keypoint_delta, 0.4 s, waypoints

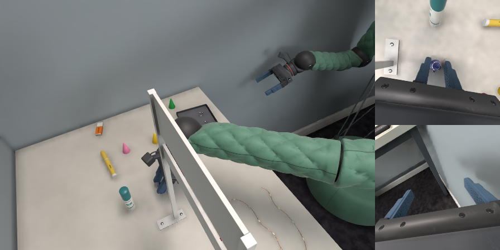R 314 766 986, -85 48 -20, -16 12 98, 110. L -120 672 417, -42 89 -14, -33 -1 94, 29. Camera 1506, -4 71 70, 100 5 0

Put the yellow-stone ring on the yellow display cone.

R501499500499500501499500501 L500488500500500500500500500
